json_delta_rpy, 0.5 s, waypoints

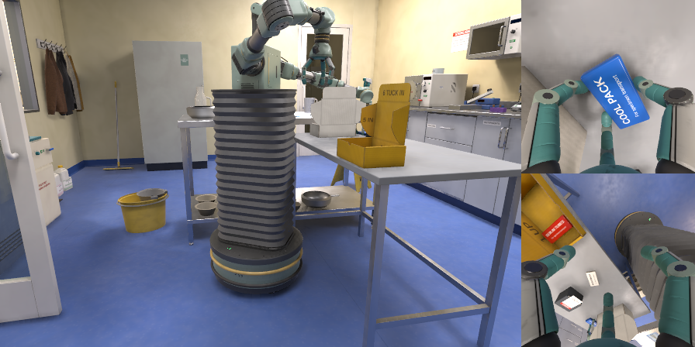R 379 -217 1115, -4 0 -100, -83 56 3, 105, tips 0 -60 147, 52 30 147, -52 30 147. L 540 543 816, 0 0 -100, 82 57 0, 67, tips 0 48 147, 32 -21 146, -32 -22 146. Base. Camera 624 -1596 1071, -34 91 -25, 94 34 -1

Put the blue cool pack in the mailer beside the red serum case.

{"right": {"position": {"x": 0.1, "y": 0.1, "z": 0.0}, "thumb": {"thumb_x": 0.0, "thumb_y": -0.2, "thumb_z": 0.0}, "index": {"index_x": 0.3, "index_y": 0.3, "index_z": 0.0}, "middle": {"middle_x": 0.2, "middle_y": -0.2, "middle_z": 0.1}}, "left": {"position": {"x": -9.1, "y": 16.5, "z": 28.6}, "grip": 0.37, "thumb": {"thumb_x": 0.0, "thumb_y": -13.0, "thumb_z": -2.0}, "index": {"index_x": -2.9, "index_y": 9.1, "index_z": -1.9}, "middle": {"middle_x": 2.8, "middle_y": 9.3, "middle_z": -1.7}}, "base": {"forward": 0.1, "left": -0.2, "turn_left": 0.0}}
